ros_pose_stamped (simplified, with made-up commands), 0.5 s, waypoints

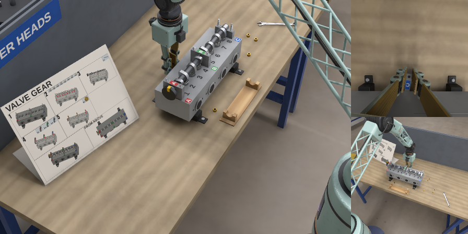R 863 -195 33, 0 0 -100, -13 -99 0, 17. Camera 59 1106 1438, 35 -58 -74, -86 -51 0
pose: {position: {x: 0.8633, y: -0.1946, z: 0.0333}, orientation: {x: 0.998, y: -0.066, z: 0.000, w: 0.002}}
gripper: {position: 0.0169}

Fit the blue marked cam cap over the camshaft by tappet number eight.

pose: {position: {x: 0.8985, y: -0.1944, z: 0.0391}, orientation: {x: 0.998, y: -0.066, z: 0.000, w: 0.002}}
gripper: {position: 0.0000}
